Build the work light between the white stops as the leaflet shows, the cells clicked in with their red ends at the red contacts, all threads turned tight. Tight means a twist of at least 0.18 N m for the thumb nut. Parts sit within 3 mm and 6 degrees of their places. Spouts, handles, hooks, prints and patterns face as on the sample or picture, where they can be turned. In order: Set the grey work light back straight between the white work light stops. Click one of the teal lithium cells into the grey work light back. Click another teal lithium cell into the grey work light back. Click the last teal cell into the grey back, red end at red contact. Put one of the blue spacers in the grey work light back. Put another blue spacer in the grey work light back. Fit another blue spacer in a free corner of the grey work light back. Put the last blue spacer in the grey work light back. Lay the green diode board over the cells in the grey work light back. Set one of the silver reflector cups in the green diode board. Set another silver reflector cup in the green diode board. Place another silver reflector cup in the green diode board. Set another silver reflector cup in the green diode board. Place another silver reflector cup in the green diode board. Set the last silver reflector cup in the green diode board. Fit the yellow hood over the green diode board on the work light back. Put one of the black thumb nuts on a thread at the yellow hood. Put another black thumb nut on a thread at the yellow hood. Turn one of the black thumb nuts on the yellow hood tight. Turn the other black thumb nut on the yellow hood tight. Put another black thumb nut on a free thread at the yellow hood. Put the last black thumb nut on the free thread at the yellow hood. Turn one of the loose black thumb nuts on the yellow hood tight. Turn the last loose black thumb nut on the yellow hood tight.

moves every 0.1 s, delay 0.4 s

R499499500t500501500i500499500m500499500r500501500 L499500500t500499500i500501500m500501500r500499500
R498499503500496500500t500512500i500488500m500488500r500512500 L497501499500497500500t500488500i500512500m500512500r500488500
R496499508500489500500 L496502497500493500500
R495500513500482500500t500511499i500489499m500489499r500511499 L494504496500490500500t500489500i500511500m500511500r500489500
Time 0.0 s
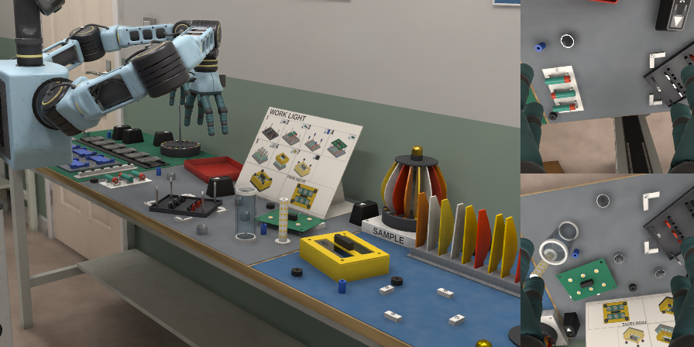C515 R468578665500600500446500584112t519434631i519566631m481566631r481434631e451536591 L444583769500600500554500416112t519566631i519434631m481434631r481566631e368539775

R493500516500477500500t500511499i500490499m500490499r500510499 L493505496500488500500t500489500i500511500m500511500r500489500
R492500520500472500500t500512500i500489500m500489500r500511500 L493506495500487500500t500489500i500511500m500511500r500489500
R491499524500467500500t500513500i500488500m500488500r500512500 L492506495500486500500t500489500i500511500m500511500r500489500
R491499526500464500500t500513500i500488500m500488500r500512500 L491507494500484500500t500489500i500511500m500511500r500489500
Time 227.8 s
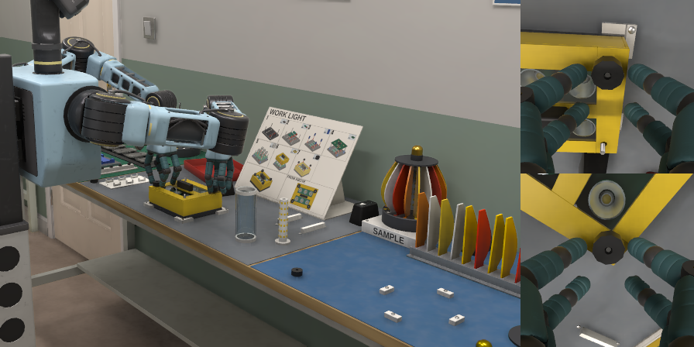C515 R474628704500600501521499598031t519477631i519524631m481523631r481477631e482574628 L432629718500600500430500571032t519524631i519476631m481476631r481523631e367546747

hold
hold
R499500499
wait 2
Rt500505500i500490500m500496500r500504500 L500499499t500494500i500505500m500510500r500495500
R500499500 L500498500
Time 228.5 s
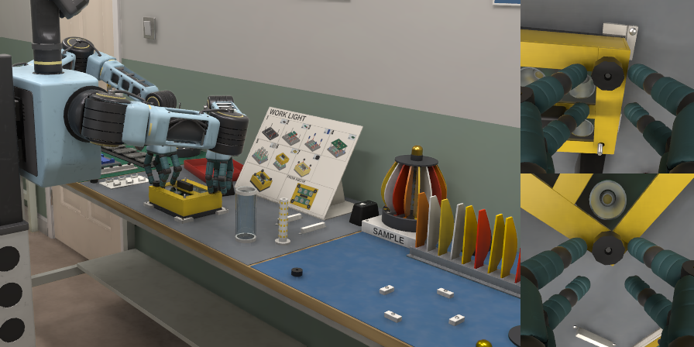C515 R474629704499600501519499598031t519477631i519524631m481523631r481477631e482574628 L432629718500600500429500570032t519524631i519476631m481476631r481523631e367546747

R501500500t500505500i500495500m500496500r500504500 L500499500t500494500i500505500m500504500r500495500
R500500499500504499500t500505499i500501499m500496500r500504500 L500499499500505500500t500499500i500505500m500504500r500495500
R498500495500524499500t500501499m500496500r500504500 L501500495500525500500i500501500m500502500r500495500
R496500492500548500500m500496500r500504500 L503500492501549500500t500493498i500509497m500508498r500493498
R494500491500565500500t500503499i500495499m500497499r500503499 L504500489501566500500t500486495i500518493m500516494r500485494
R492500491500573500500t500509498i500486496m500489496r500511496 L502500488500574500500t499482492i500525488m500521489r500480489
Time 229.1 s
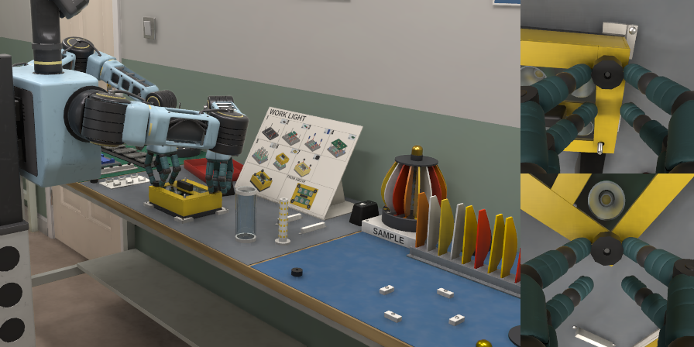C515 R474629705499600501519499598022t519480631i519519632m481520631r481480631e481574628 L432629719500600500429500570023t519519632i519480631m481484631r481519631e367546747

R490500492500576500500t500514495i500477491m500482492r500518492 L500500487500577500500i500524489m500516491r500484492e505503499
R489500493500577500500t500516494i500475490m500481491r500519491 L497499486500579500500t500482493i500525489m500513493
R488500496500577501500t500516494i500474489r500514493e497512500 L495499487500579500500
R487499498500575500500 L493499488500577500500
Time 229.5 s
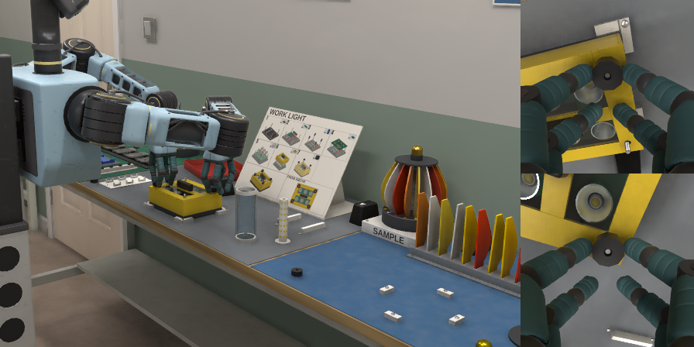C515 R473629703500600500557500582023t519481631i519520631m481516631r481484631e482575627 L433629717500600500464500593020t519518631i519482631m481491629r481511629e368547747

R488500500500568500500i500475489 L492499491501570500500
R490500502500560500500r500511494 L491499493501561500500
R491500503501554500500 L491499495500555500500e497500501
R492500504501551500500 L491499497500552500500
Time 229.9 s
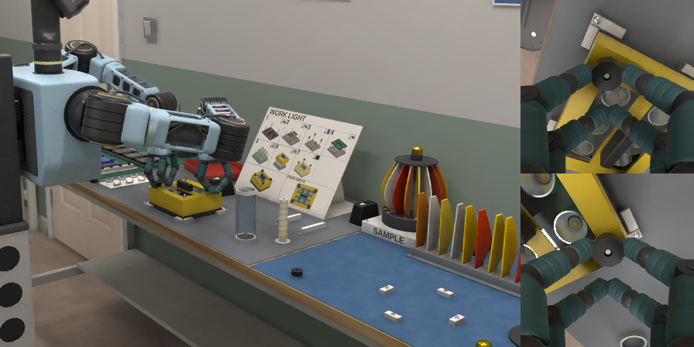C515 R470629701500600500599500510019t519484630i519518631m481506627r481495627e482577625 L433629713500600500549500587019t519517631i519482631m481495627r481507627e369548747

R493499505500550500500 L491499498500551500500
R493499505500549501500 L491499499500551500500
R494499506500549501500 L491499501500551500500
R495499506501548500500 L491499502500549500500
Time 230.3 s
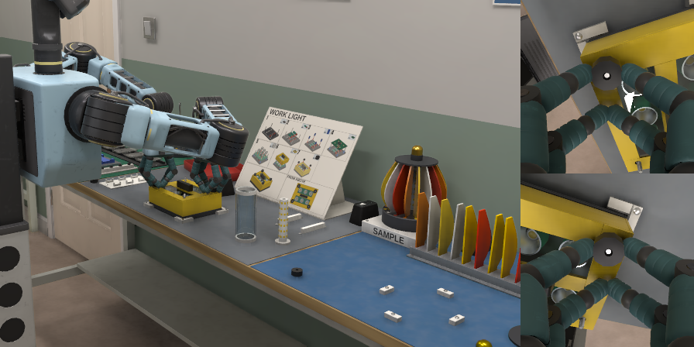C515 R467629702500600500581500442018t519484630i519519631m481506627r481495627e481580627 L431629711500600500595500532019t520517631i519482631m481496627r481507627e368549748

R499499498500495500500 L500499498500495500500t498483493i500527487
L501499496
hold
hold
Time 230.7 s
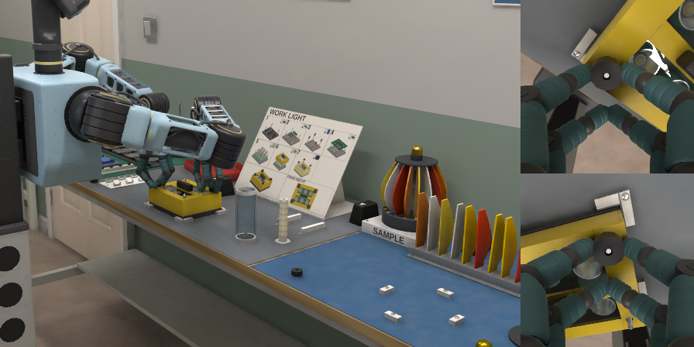C515 R466629704500600500538500408019t518484630i519519631m481506627r481495627e479582629 L428629711500600500597500475019t520517631i519482631m481496627r481507627e366549749

Li501526488
L499499498500500500500
hold
hold
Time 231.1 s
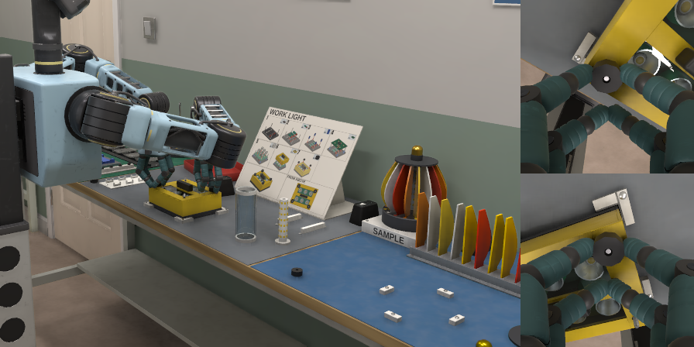C515 R466629704500600500540500408019t519484630i519519631m481506627r481495627e479581629 L428629711500600500597500477018t519516631i519482631m481496627r481507627e366550749

hold
L499499499500500500500
hold
hold
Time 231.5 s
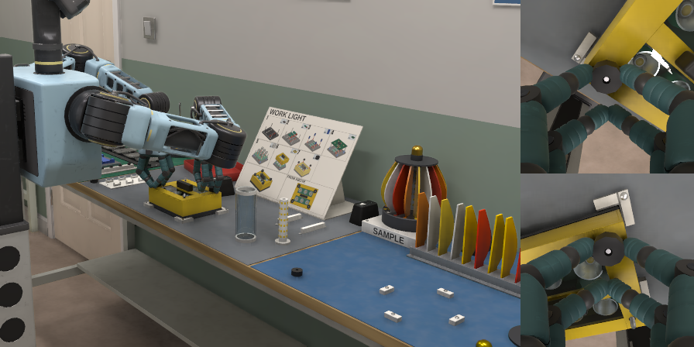C515 R466629704500600500541500409019t519484630i519519631m481506627r481495627e479581628 L428629712500600500598500478018t519516631i519482631m481496627r481507627e366550749

Rm500490494r500510494 Lm500512493r500489494
Ri500474488
L499499499500500500500t500484494m500511494
Rr500509494
Rm500491494 Lm500510493
Rm500491495 Lr500490493
Rt500509497i500484494m500496497r500504497 L499499498t500490496i500516493m500505496r500495496
Rt500502499i500497499m500502500r500498500 L499499496501499500500t500498499i500503499m500498500r500503500
Rt500498500i500502500m500505501r500495501 Lt500502500i500498500m500495501r500506501
Rt500496500i500504500m500507501r500493501 L498499496500498500500t500504500i500497500m500493501r500507501
R499498498500498500500t500494500i500505500m500510502r500490502 L499498496500492500500t500507500i500494500m500487502r500511502
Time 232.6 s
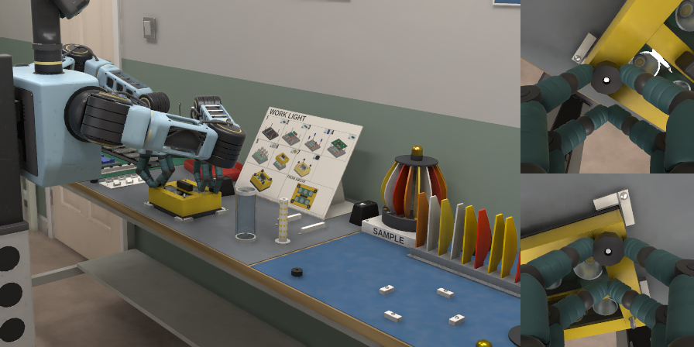C515 R466629704500600500541500409019t519484630i519519631m481506626r481494626e479581629 L428629712500600500597500478018t519516631i519482631m481495626r481506627e365550749

R499494497501495500500t499495500i500505500m500511503r500489503 L502495495500477500500t499507500i500494500m500487503r500511503
R499492496501492500500i500501500m500510503r500490503 L505494495500462500500t499504500i500498500m500489503r500509503
R500497496501489500500m500508503r500492503 L507498497500452500500t499500500m500493502r500506502
R500502497500489500500 L507502499500454500500t500499500
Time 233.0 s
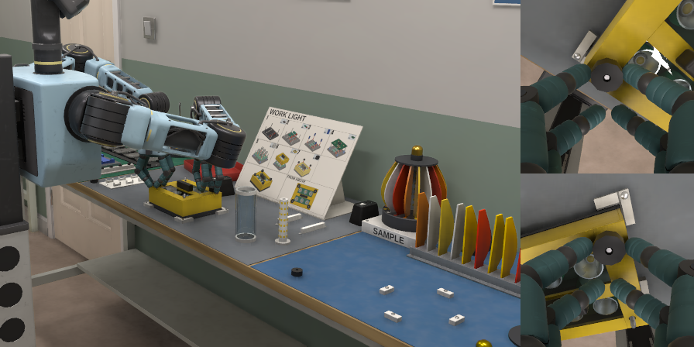C515 R466629704500600500542500409025t519481631i519522631m481511627r481489627e479581629 L428629711500600500598500479025t519520631i519479631m481490627r481513627e366550749

L505503500500468500500r500502501
Ri500499500 Lm500499501
hold
hold
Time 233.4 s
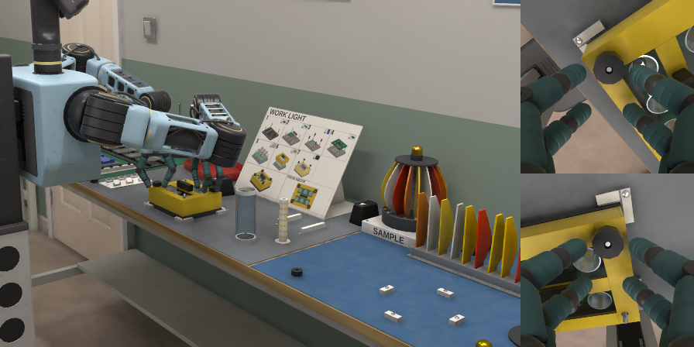C515 R466628703500600501550501414032t518476631i519525631m481522630r481478630e480581628 L430628710500600500598500520033t518525631i519476631m481478630r481523630e367550748

Lr500499500
Lt500496500i500504500m500504500r500496500
Lt500488500i500513500m500512500r500488500
L500499501t500488500m500512500r500488500
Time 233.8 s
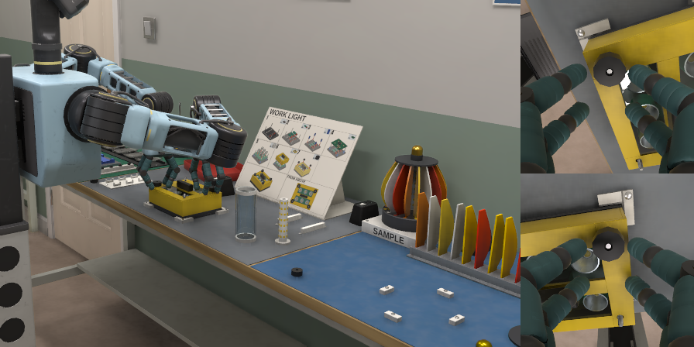C515 R466628703500600500554500416031t518476631i519524631m481524631r481476631e480581628 L431628710500600500592500540032t518524631i519476631m481476631r481524631e368550748

L500500501t500499499i500503499m500502499r500498499
Lt500491495i500515492m500512494r500489494
L498501500500505500500t500481490i500530482m500524485r500476485
L498500500500511500500t500475487i500537476m500531479r500469479e501498499
L497499499500515500500t500477488i500535478m500522485r500478485
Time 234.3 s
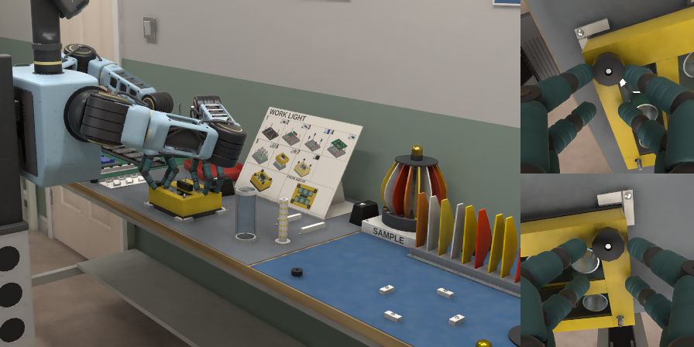C515 R466628703500600500554500416031t518476631i519524631m481524631r481476631e480581628 L431628710500600500592500540021t518519632i519482632m481485631r481516631e368550748

L496499499500518500500t500474488i500537477m500524485r500476485
R499499499 L496499499500518500500
L496499500501519500500
L495499500501519500500
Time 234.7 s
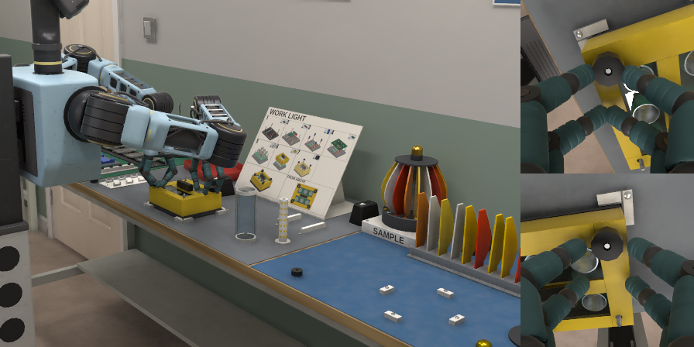C515 R466628703500600500554500416031t518476631i519524631m481524631r481476631e480581628 L431629710500600500593500536018t518517630i519484630m481495626r481505626e368550748

L496499500501519500500
L496499500500516500500
L497499500500513500500
L497499500500510500500
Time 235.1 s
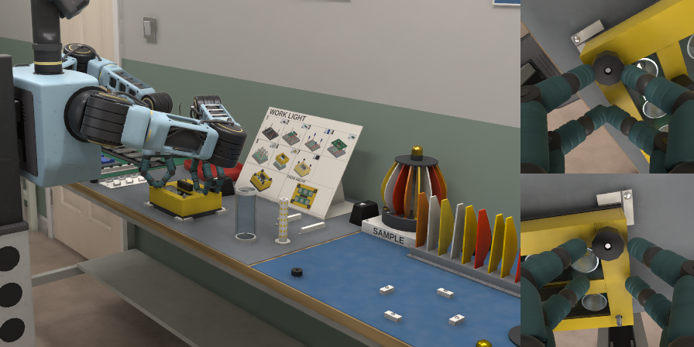C515 R466628702500600500554500416031t518476631i519524631m481524631r481476631e480581627 L430629710500600500599500517017t519517630i519484630m481495626r481505626e368550748

L498499500500508500500
L498499501500507500500
L498499501500507500500
L498499501500507500500
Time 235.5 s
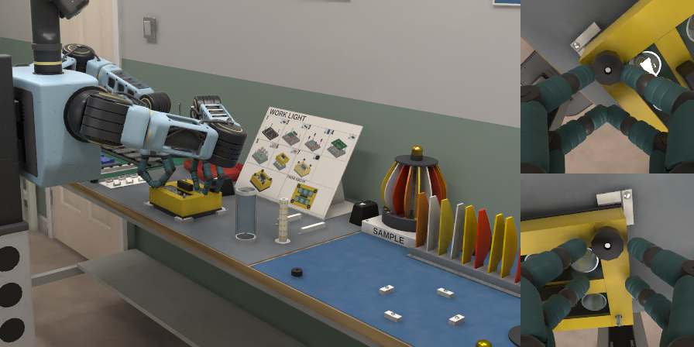C515 R466628702500600500554500416031t518476631i519524631m481524631r481476631e480581627 L429629710500600500600500499017t519517630i519484630m481495627r481505626e367550748

L498499500501507500500
L498499500501507500500
L498499500500507500500
L498499500500507500500
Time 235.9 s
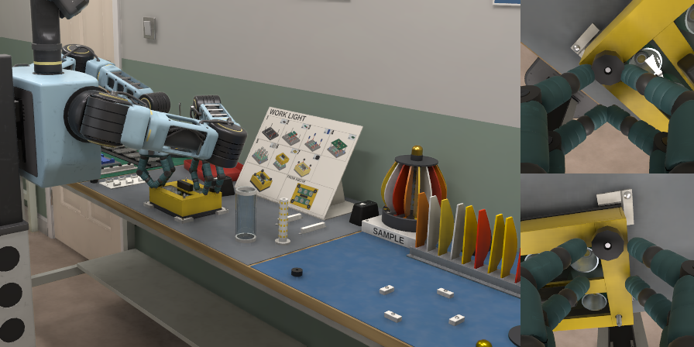C515 R466628702500600500554500416031t518476631i519524631m481524631r481476631e480581627 L429629710500600500600500492018t519517630i519484630m481495627r481505626e367551748

L498499499500507500500
L498499499500510500500
L497499500500514500500
L497499500500514500500
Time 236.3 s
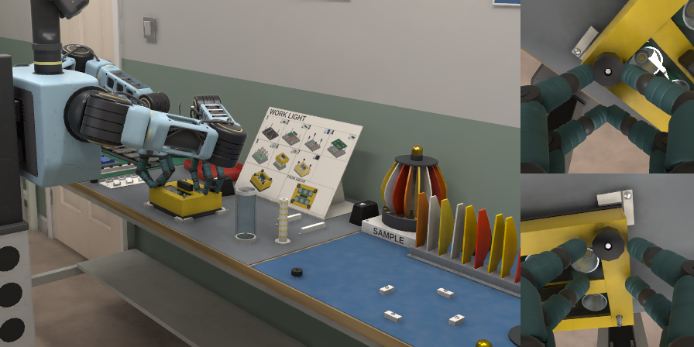C515 R466628703500600500554500416031t518476631i519524631m481524631r481476631e480581627 L428629710500600500599500485018t519517630i519483631m481495627r481505626e366551749

L498499500500512500500i501538476m500524483
L498499500500509500500
L498499499500508500500
L500500499500498500500
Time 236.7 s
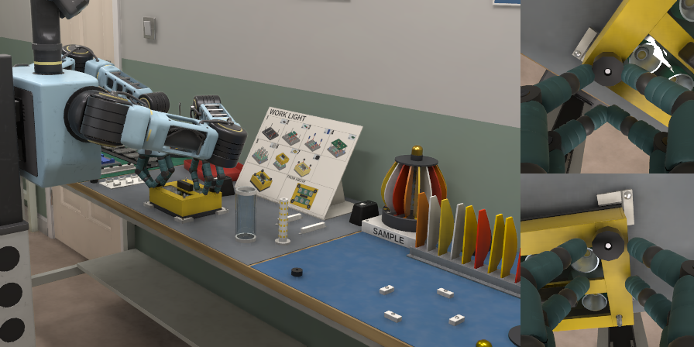C515 R466628703500600500554500416031t518476631i519524631m481524631r481476631e480581627 L428629710500600500597500475018t519517630i519483630m481495627r481505626e366551749

hold
hold
hold
Li501538476
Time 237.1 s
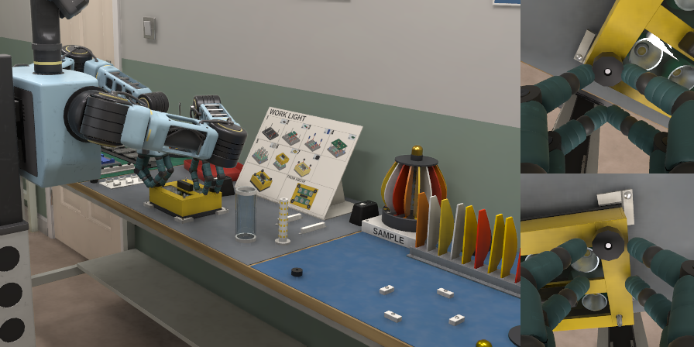C515 R466628703500600500554500416031t518476631i519524631m481524631r481476631e480581627 L427629711499600500593500464018t520517630i519483630m481495627r481505626e365551749

Rt500511500i500488500m500488500r500512500 Li501538476
Li502538476
R500500498t500511500i500489500m500489500r500511500 Li502538476
Rt500504497i500489495m500493496r500507496 Li502538476
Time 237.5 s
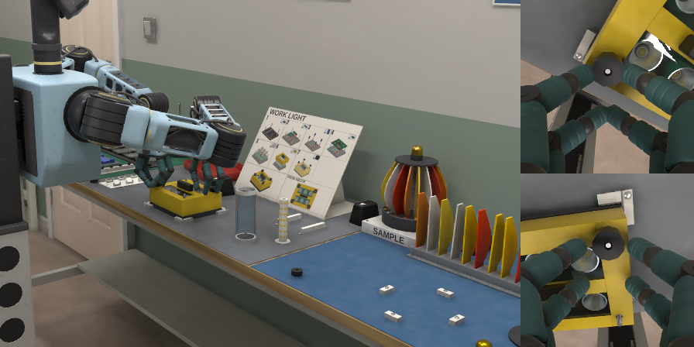C515 R466628703500600500554500416031t518476631i519524631m481524631r481476631e480581627 L428629711499600500595500468018t520517630i519483630m481495627r481505626e366551749

R500501499500504500500t500514492i500473486m500481489r500519489 Li502538476
R500501500500509500500t500523486i500462475m500471479r500529479 Li502538476
R499500502500514500500t500524487m500476483r500524483 Li502538475
R499499502500517500500t501526487i500462476m500476484r500524484 Li502538476
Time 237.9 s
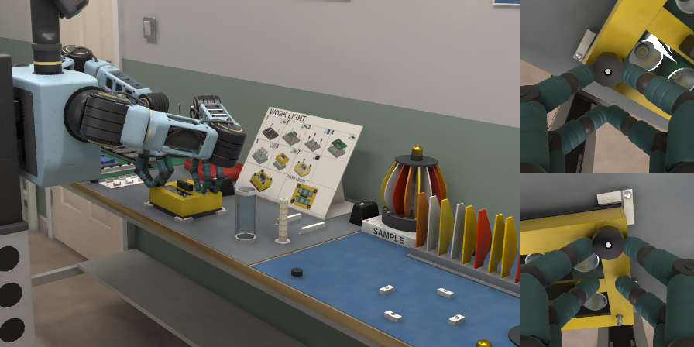C515 R466628702500600500554500416021t518483632i519519633m481513631r481487631e480581627 L428629711499600500595500468018t520517630i519483630m481495627r481505626e366551749

R499499503500518500500 Li502538476
R499499503501519500500 Li502538476
R500499503501519500500 Li502538476
R500499503501519500500 Li502538475
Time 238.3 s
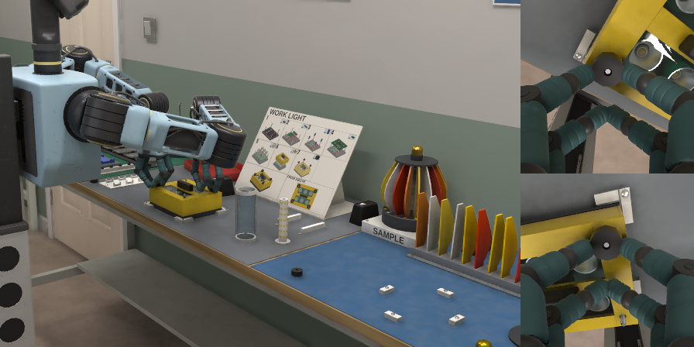C515 R465629703500600500548500412017t518483630i519516631m481505626r481495626e480581628 L428629710499600500595500468018t520517630i519483630m481495627r481505626e366551749

R500499502500517500500 Li502538475
R500499502500514500500 Li503538476
R501499501500511500500 Li503538476
R501499501501509500500 Li503538475
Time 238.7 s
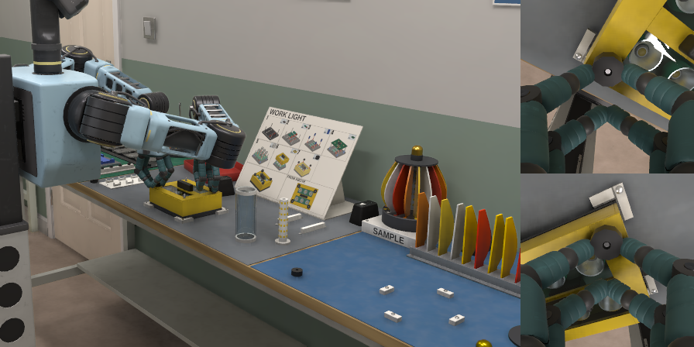C515 R465629703500600500529500404017t518483630i519516631m481505626r481495626e479582629 L428629710499600500595500468018t520517630i519484630m481495627r481505626e366551749

R501499501501508499500 Li503538475
R501499500501507499500 Li503538475
R501499500500507500500 Li503538475
R501499500500507500500 Li503538475
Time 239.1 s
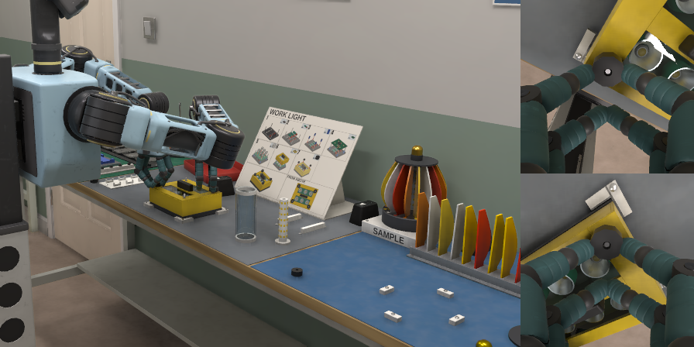C515 R465629704500600500514500401017t518483630i519516631m481505626r481495626e478582629 L428629710499600500595500468018t520517630i519484630m481495627r481505626e366551749

R501499500500507500500 Li503538475
R500499500500507500500 Li503538475
R500499500500507500500 Li503538475
R500499500500507500500 Li503538475
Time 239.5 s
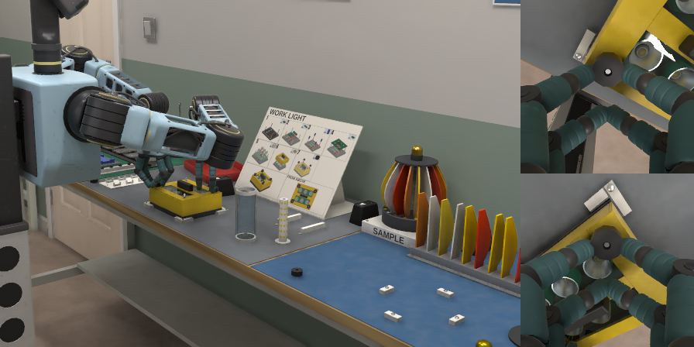C515 R465629705500600500507500400018t518483630i519517631m481505626r481495626e478582630 L428629710499600500595500468018t520517630i519484630m481495627r481505626e366551749

R500499501501509500500 Li503538475
R500499501501513500500 Li504538475
R500499501501514500500 Li504538475
R500499501500512500500 Li504538475
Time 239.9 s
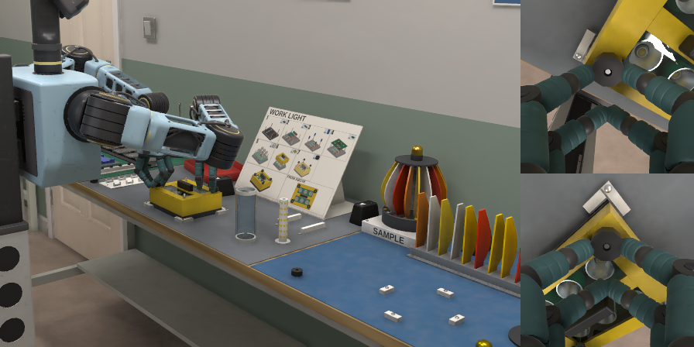C515 R465629705500600500499500400018t518483630i519517631m481505626r481495626e478582630 L428629710499600500595500468018t520517630i519484630m481495627r481505626e366551749

R500499501500510500500 Li504538475
R499499499500499500500 L499499499500500500500i504538475
Li504538475
Li504538475
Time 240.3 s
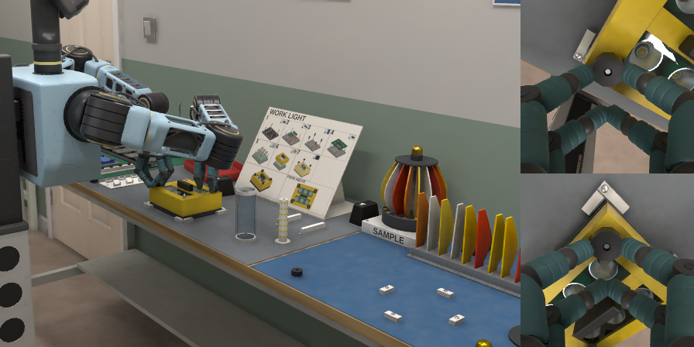C515 R465629706500600501488500401018t518483630i519517631m481505626r481495626e478582630 L428629710499600500595500468018t520517630i519483630m481495627r481505626e366551749

Li504538475
L500500499i504538475
Rt501527487i499461474m500475483r500525483 Li504538475
R500499499500504500500i499460473m500474482r500526482 Li504538475
